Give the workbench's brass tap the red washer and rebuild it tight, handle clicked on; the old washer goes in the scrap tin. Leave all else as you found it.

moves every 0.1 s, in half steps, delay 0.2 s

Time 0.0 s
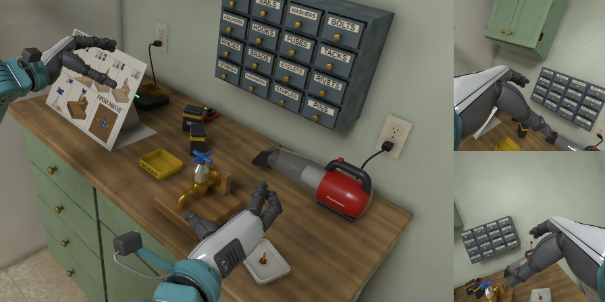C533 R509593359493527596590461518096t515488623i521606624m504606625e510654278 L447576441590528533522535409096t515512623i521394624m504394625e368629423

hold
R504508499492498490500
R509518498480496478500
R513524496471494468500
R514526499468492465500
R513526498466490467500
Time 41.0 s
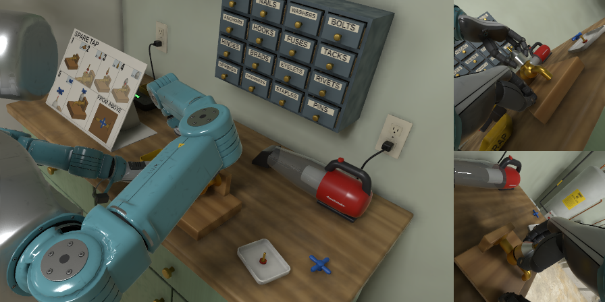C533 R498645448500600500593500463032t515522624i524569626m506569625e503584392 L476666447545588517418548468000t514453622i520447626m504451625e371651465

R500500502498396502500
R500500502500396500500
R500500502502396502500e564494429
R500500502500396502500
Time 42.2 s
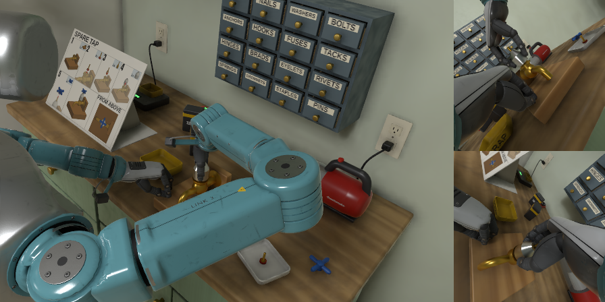C533 R498644448500600500476500597032t515522624i524568626m506569625e532588358 L476666447545588517418548468000t514453622i520447626m504451625e370651465

R504500503500408500500
R504500503498400500500
R502498502500396500500
R500500502500402500500
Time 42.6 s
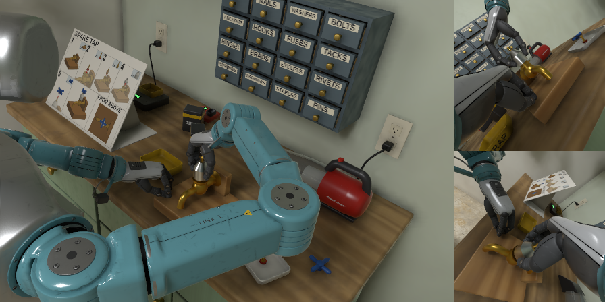C533 R498644448500600500421500562032t515522624i524568626m506569625e531602366 L476666447545588517418548468000t514453622i520447626m504451625e371652465

R500500502500438500500
R500500502498476498500
R502502500498496498500
hold
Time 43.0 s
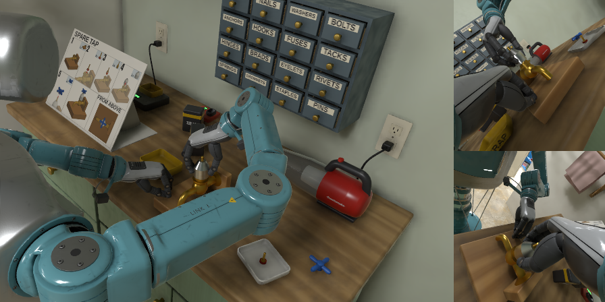C533 R498643448499600500402499519032t515522624i524568626m506569625e523604377 L476666447545588517418548468000t514453622i520447626m504451625e371652465

R502496502500506500500t500518496m500492498
R504464503500532498500
R504430501500560498500
R504414499500574500500e531444443
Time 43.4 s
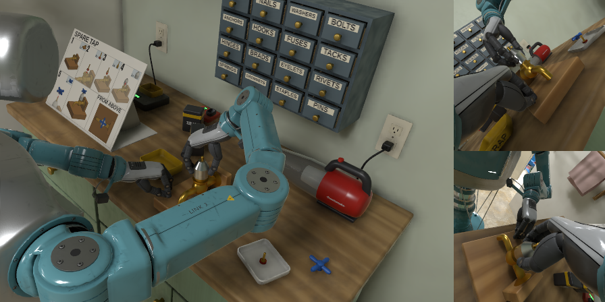C533 R498642448500600500403500523032t515522624i524568626m506569625e525603375 L476666447545588517418548468000t514453622i520447626m504451625e371652465

R513418498500578502500
R543440490500578502500
R575472478500574502500
R591508472500570500500
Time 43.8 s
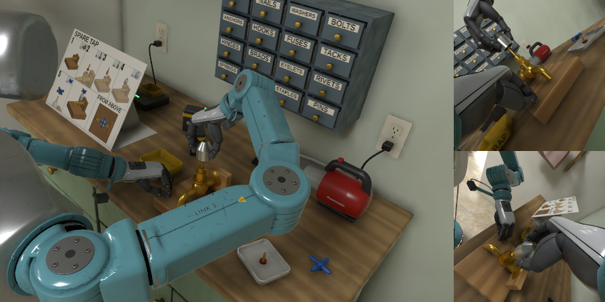C533 R500625447501600500429500570032t514522624i524568626m506569626e531592363 L476666447545588517418548468000t514453622i520447626m504451625e370651465

R593534473500568500500e524496425
R591550472500566500500
R588554474500564500500t503517496i498490497m500491497
R586556474500564500500
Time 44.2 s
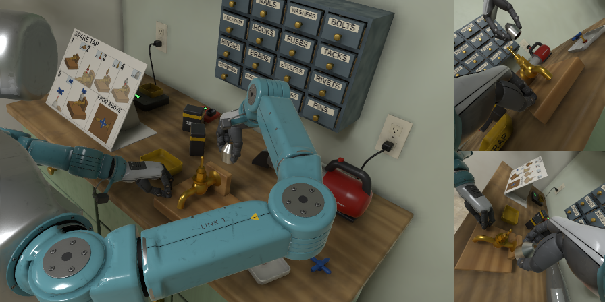C533 R519628441500600500473500596032t514522624i524568626m506569626e536591347 L476666447545588517418548468000t514453622i520447626m504451625e371651465

R586558474500564500500
R586558474500564500500
R586558476500564500500
R586558476500564500500
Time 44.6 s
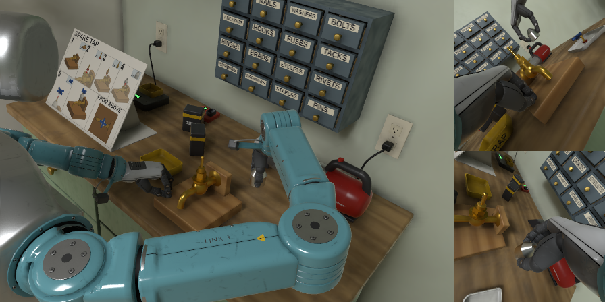C533 R537640435500600500520500598032t515522624i524568625m506569626e538595339 L476666447545588517418548468000t514453622i520447626m504451625e371651465

R586560474500564500500e502512498
R582560475500562498500
R573560479500556498500
R547564487498536500500
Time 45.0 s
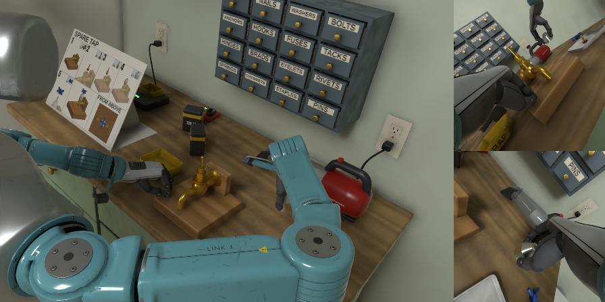C533 R557654429500600500566500575032t515522624i524568625m506569626e539598337 L476666447545588517418548468000t514453622i520447626m504451625e371652465

R523568496498516500500
R508566501
R502560500
R500540502
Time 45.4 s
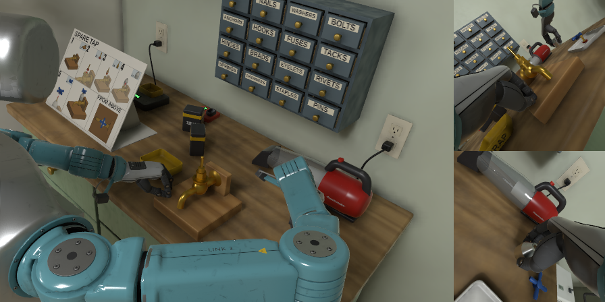C533 R564667427500600500578500563032t515522624i524568625m506569626e539604340 L476666447545588517418548468000t514453622i520447626m504451625e371652465

R500522502t500518496m500492497
hold
hold
hold
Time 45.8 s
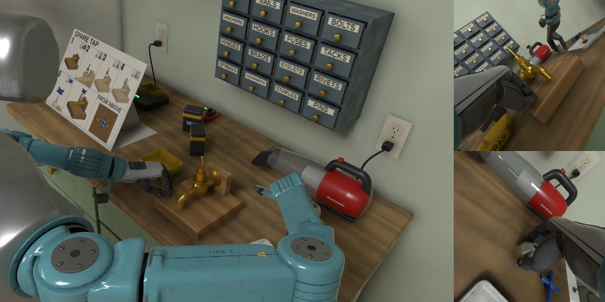C533 R564673427500600500578500563032t515521624i524568625m506569625e539607340 L476666447545588517418548468000t514453622i520447626m504451625e371652465

Rt501509499i499495499m500496499
Rt501500500i500500501m500499500
Rt500499500i500501500m500501500
R502502502500502500500t500499500i500502500m500502500
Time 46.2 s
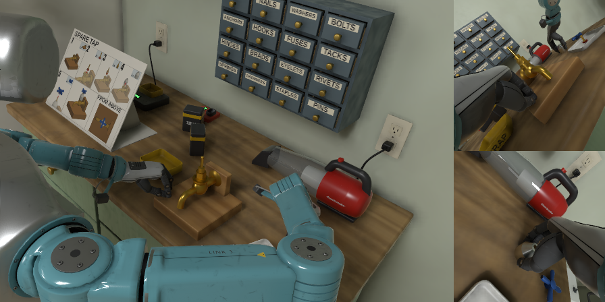C533 R564673426500600500578500563033t514521624i524568625m506569625e539607340 L476666447545588517418548468000t514453622i520447626m504451625e371652465

Rt500499500i500502500m500502500
R500502502500500500500t500498500i500503500m500503500
Rt500495500i500507500m500507500
Rt500496500
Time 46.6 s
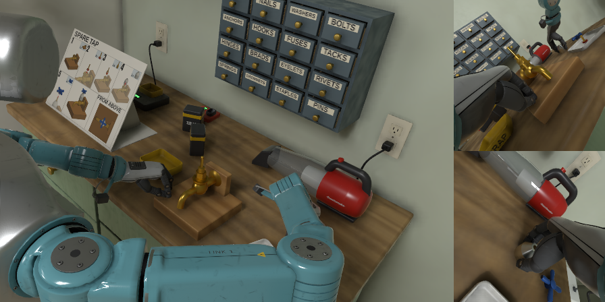C533 R564673427500600500578500562038t515519624i524571626m506572626e539607340 L476666447545588517418548468000t514453622i520447626m504451625e371652465

Rt500499500
R502502500
hold
hold
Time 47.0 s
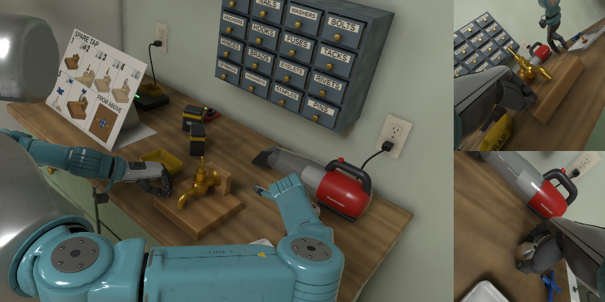C533 R564673427500600500578500562046t515516624i524577626m506578626e539607340 L476666447545588517418548468000t514453622i520447626m504451625e371652465

hold
R502464502e499476494
R497424504500502500500t500504500i500497500m500497500e500462492
R480408506502510498500m500498499e499460496
R459420511504520499500t501510499i499495499m500495499e497466504
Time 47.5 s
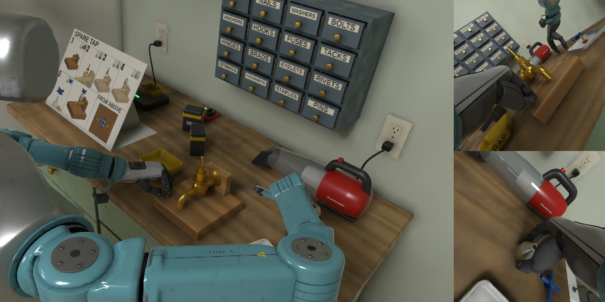C533 R564668427501600500578499562046t515516624i524577626m506578626e539603339 L476666447545588517418548468000t514453622i520447626m504451625e371651465

R435430518510532500500t500502500i500498500m500498500e495466517
R416438523513540498500t500499500i500500499
R408444523513544498500i500501500
R406446523514546501500
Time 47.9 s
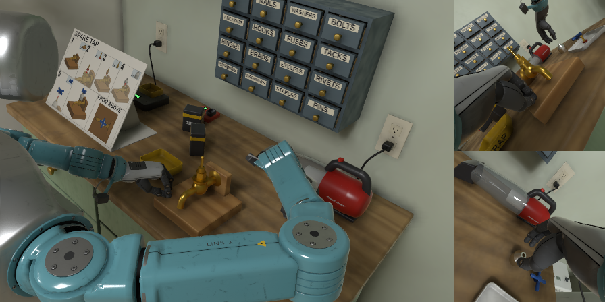C533 R553651429502600506588496547035t515523624i524573625m506574625e538596343 L476666447545588517418548468000t514453622i520447626m504451625e370651465

R406446523514546503500
R406444525513544505500e467464579
R406446525515544505500e461460578
R406446525515546505500e449446576
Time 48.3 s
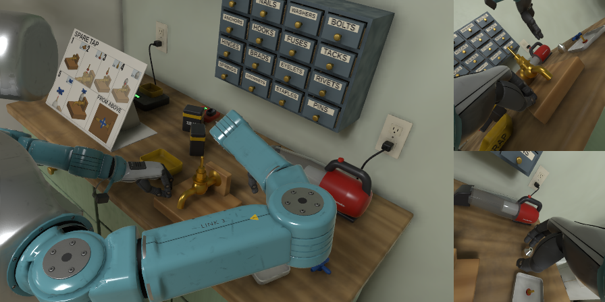C533 R533639434505599516598493516039t515520624i524574625m506574625e533590357 L476666447545588517418548468000t514453622i520447626m504451625e371651465

R404448525515546507500e435432575
R401456526515544509500e424422567
R398480525517544509500e417432564
R402500524517542509500e416448559
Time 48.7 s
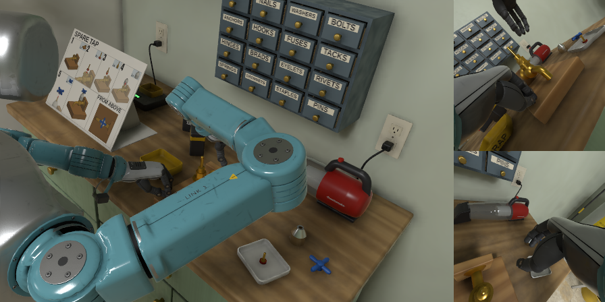C533 R510626440508596526598498478039t515520624i524574625m506574625e520577372 L476666447545588517418548468000t514453622i520447626m504451625e371651465

R438508517509526506500e444474538
R480504508504510503500e479490512
hold
hold
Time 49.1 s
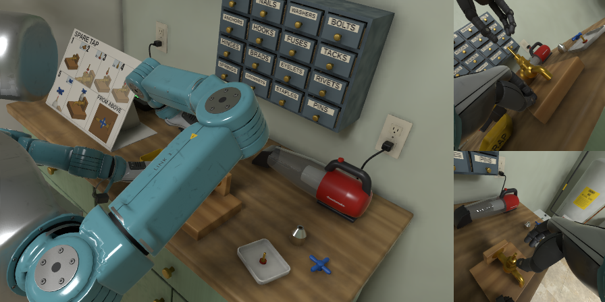C533 R497626444511594532591504459039t515520624i524574625m506574625e508569381 L476666447545588517418548468000t514453622i520447626m504451625e371651465

R504516509488510508500
R505530515479520514500e472512531
R506536520475524516500e466522540
R506532520475524512500e469538543
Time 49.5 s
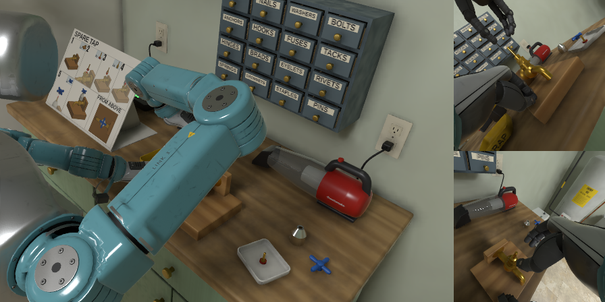C533 R497628444508596527589505454039t515520624i524574625m506574625e506571384 L476666447545588518418548468000t514453622i520447626m504451625e371651465

R509536518473524511500e468554549
R507540516474524509500e467560545
R506550513482518507500e477556536
R502554509489510502500t500503500i500498500m500497500e485550524
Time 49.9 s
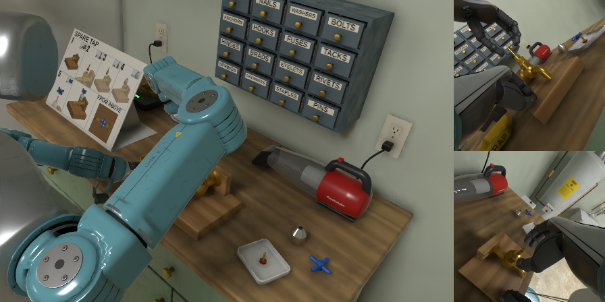C533 R498636447502600507578503438039t515520624i524574625m506574625e499581393 L476666447545588517418548468000t514453622i520447626m504451625e371651465

R504542503496504501500i500499500m500498500
R502522502t501509499i500497500m500496499
R502508502t500502500i500497500m500498500
Rt500506499m500496499
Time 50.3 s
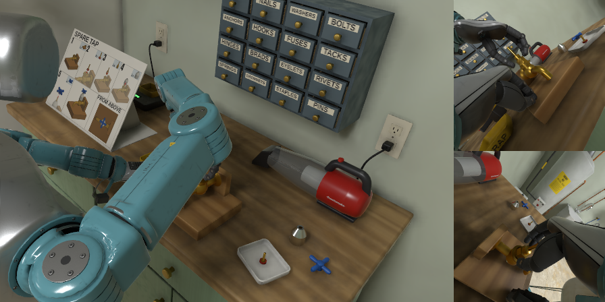C533 R498645448499600500574500433034t515523624i524572625m506572625e497589396 L476666447545588517418548468000t514453622i520447626m504451625e371652465

Rt499498500i500499500m500499500
Rt500503500i500496500m500495500
hold
Ri500496500m500496500
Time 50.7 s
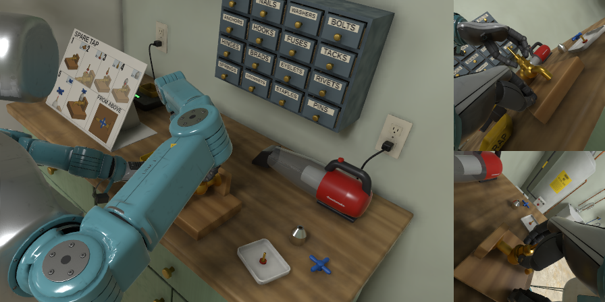C533 R498645448500600500574500433028t515526624i524569625m506569625e497589397 L476666447545588517418548468000t514453622i520447626m504451625e371652465

Rt500503500i500496500m500495500
Rt500503500i500496500m501500500
Rt500498500i500496500
Rt500503499i500499499m500497499
Rt501511497i499496498m499493497
Rt501513497i499495498
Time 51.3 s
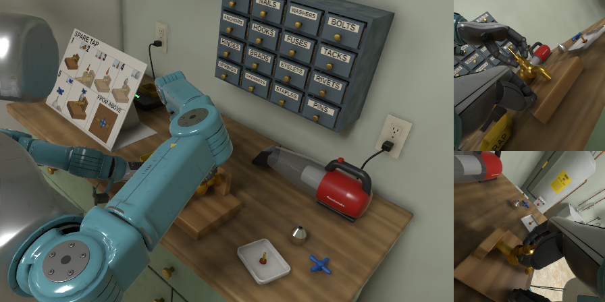C533 R498645448500600500574500433021t515528624i524564625m507565625e498589396 L476666447545588517418548468000t514453622i520447626m504451625e371652465

Rt501511497
Rm500494498
R502502500500476500500t501511497i499494499
R502500502500434500500e533466474
R502500502500402500500t500512497m500493498e540446459
R502502500500392500500t499514496i499494498
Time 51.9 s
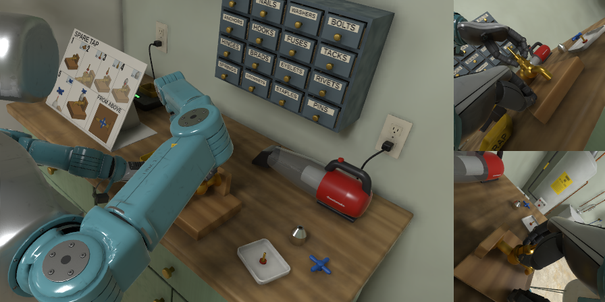C533 R498645448500600500587500450018t517530624i523563625m506563625e501586394 L476666447545588517418548468000t514453622i520447626m504451625e371652465

R502502498500390500500t497515495m500493497
R502500500500390502500t494514495
R502500500500390502500t490514495
R502500500500390500500t487513495e570502422
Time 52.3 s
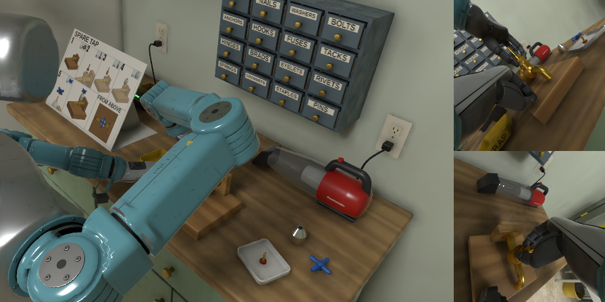C533 R498645448500600500596500527015t524532623i523562625m506562624e513579382 L476666447545588517418548468000t514453622i520447626m504451625e371652465

R502500500500388500500
R506502499500388500500e560518420
R508502500500396502500
R510500500500406502500t496514496i500497499m499491497
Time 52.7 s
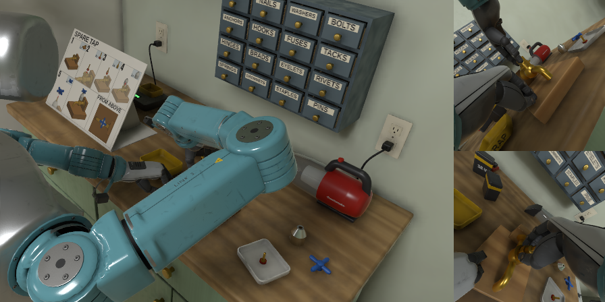C533 R497645448500600500546500589016t516531623i523561624m507564625e526581366 L476666447545588517418548468000t514453622i520447626m504451625e371651465

R510500500500414500500
R510500502502418500500
R509502504502418502500
R511502506500418502500e508564512
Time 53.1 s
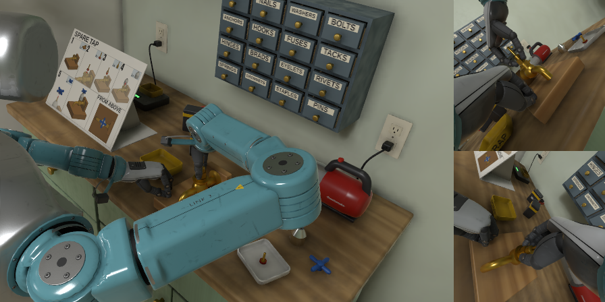C533 R497645447501600499482501598016t515532623i523561624m506564625e532587359 L476666447545588517418548468000t514453622i520447626m504451625e371651465

R511502506500412500500
R509502506500406500500
R509502508500400502500
R506502509500394502500
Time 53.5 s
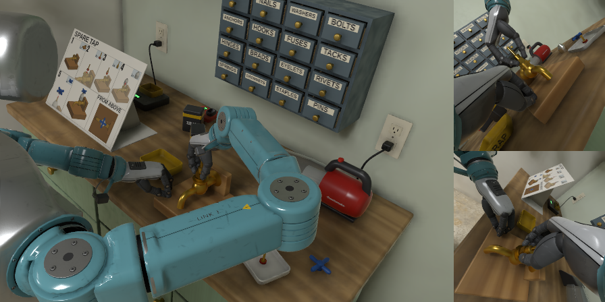C533 R498645447501600499433501574016t515531624i524560624m506564625e531599364 L476666447545588518418548468000t514453622i520447626m504451625e371651465

R504502509500390502500e429508598
R502502509500396502500t497511496i499498499m500492497e416496602
R500500508500430500500t499504499i500499500m500497499
R499500508500472500500t500499500i500501500m500501500
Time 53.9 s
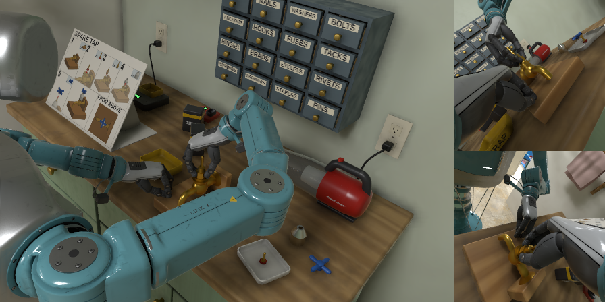C533 R499645447500600500400500506016t516532624i524561624m506564625e519602383 L476666447545588518418548468000t514453622i520447626m504451625e371651465

Rt499499500i500501500
R499502506t498498500i500502500m500502500
Rt498498500i500502500m500503500
Rt498497500i500503500m500504500
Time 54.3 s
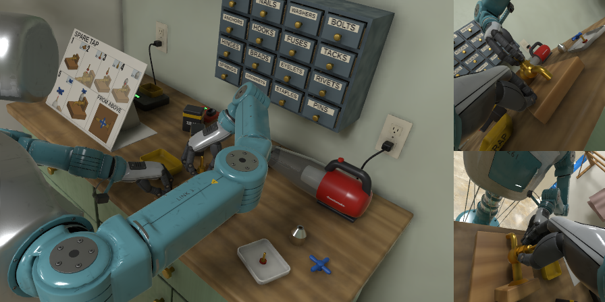C533 R498645448500600500401500485020t517529624i524563624m506565625e515602386 L476666447545588517418548468000t514453622i520447626m504451625e371651465

Ri500503500
Ri500502500
hold
R502502502500504500500t500499500i500501500m500501500
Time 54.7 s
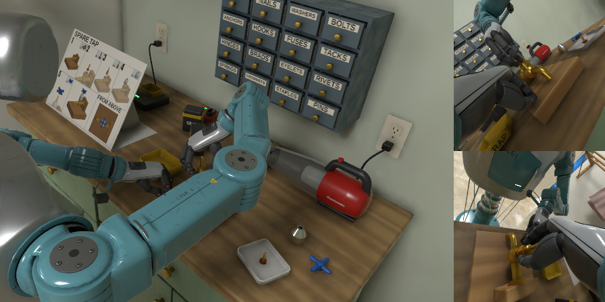C533 R498645448500600500401500485027t516526624i524566624m506569625e515602387 L476666447545588517418548468000t514453622i520447626m504451625e371652465

R502502502500538500500t500495500i500505500m500504500
R504502503500578500500i500506501m500504500
R504500499500598500500t500495500i500506501e575496406
R502500500500604502500
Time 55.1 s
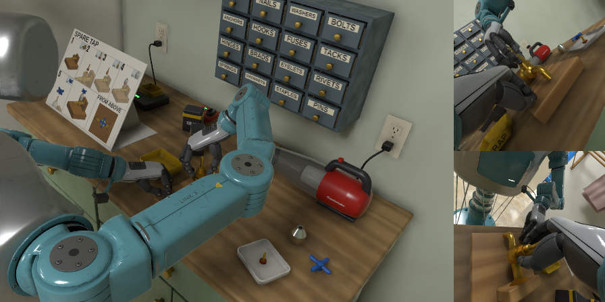C533 R498645448501600500401501513034t515523624i524570625m506572625e522603379 L476666447545588517418548468000t514453622i520447626m504451625e371652465

R500500500502604502500m500501500e548472417
R500500500502600500500
R500500500502594502500e515442452
R500500502502588502500
